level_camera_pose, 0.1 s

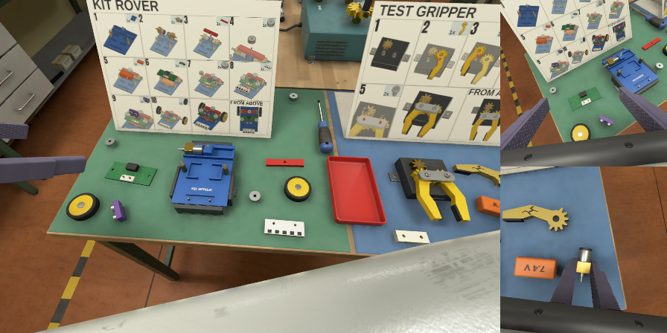R 611 446 182, 11 96 25, 92 0 -38, 23. L -315 277 223, 32 74 59, 88 0 -47, 128. Base. Head -11 56. Camera 470, 0 83 56, 100 0 0
R653611295511596525592500462023 L421569306532574559588500453128 B500500500 E500500

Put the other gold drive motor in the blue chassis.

R652605296511596525593500463000
